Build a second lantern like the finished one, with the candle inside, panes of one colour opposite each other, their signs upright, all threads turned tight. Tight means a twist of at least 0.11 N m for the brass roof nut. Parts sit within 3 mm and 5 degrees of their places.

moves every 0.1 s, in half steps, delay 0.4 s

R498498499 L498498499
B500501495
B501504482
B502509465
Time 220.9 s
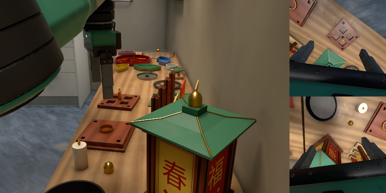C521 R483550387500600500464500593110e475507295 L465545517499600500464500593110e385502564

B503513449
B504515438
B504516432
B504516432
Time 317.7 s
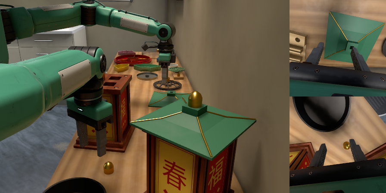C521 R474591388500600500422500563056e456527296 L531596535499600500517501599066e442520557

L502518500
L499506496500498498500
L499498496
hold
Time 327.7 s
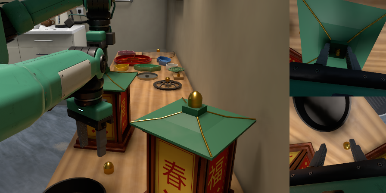C521 R474591387500600500422500563056e456527296 L471559454500600500517500598038e448492543

hold
R501502508 L498494502
R508510532 L495474503
R518522558 L496456513
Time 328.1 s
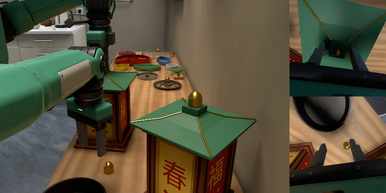C521 R474591387500600500422500563056e456527296 L471559454500600500517500598060e448492543

R524538578 L491452537
R524552578 L488460563
R516560556 L486468587
R509560530 L490478602e426522574
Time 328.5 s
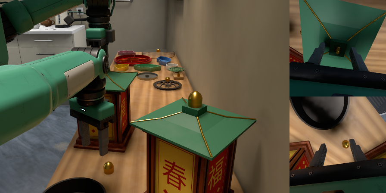C521 R476593393500600501422499563056e460528302 L471554455500600500517500598060e446491544

R502550511 L499492606e424530572
R500534502 L514510602e434538561
L531530595e451544546
L543542587e463540534
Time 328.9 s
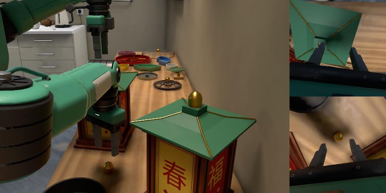C521 R480605406500600500422500563056e467535314 L470548471500600500517500598060e434493557

R498498498 L550550582
L547550576
L540554562
L529552544
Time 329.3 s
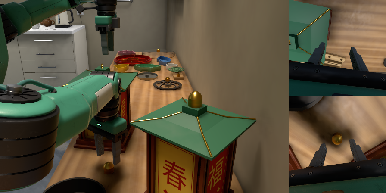C521 R480610406500600500422500563056e467538315 L474552489500600500517500598060e424499566

L514542521
L503528505
L498512498
hold
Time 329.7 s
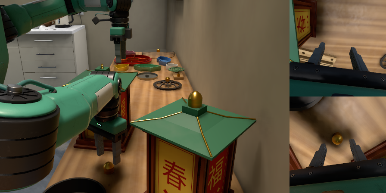C521 R480610406500600500422500563056e467538315 L484564505499600500517500599060e418508572

hold
hold
hold
R498500498
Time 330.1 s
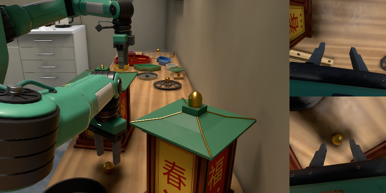C521 R480610406500600500422500563056e467538315 L484568506500600500517500599060e418510572

L499496496
hold
hold
R498498498
